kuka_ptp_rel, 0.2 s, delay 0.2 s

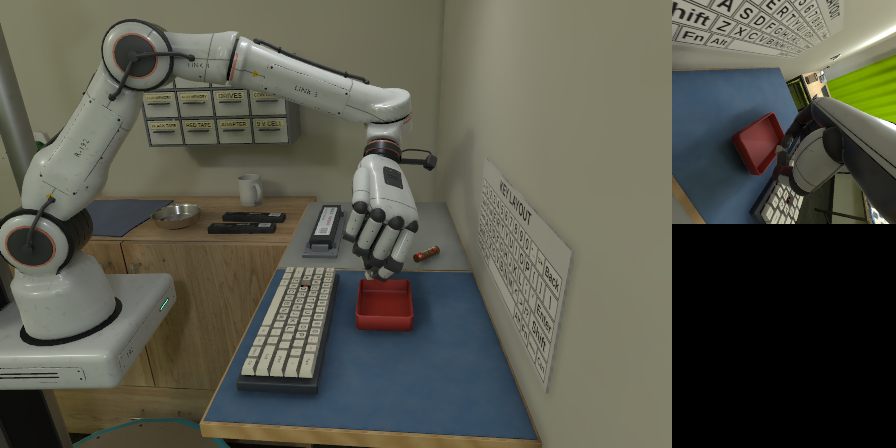R joints -10 31 80 -74 108 51, 623 -45 62, -38 -11 -92, 26 -97 1, 0, tips 24 51 154, 26 80 157, 9 65 89, -14 61 79, -31 59 72. Torso joints 418. Base. Camera 594 -689 412, -3 93 -37, 100 2 -4

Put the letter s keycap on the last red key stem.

PTP_REL {A1 2.33, A2 1.88, A3 -3.13, A4 -1.26, A5 11.38, A6 2.67}
GRIP(0.5)
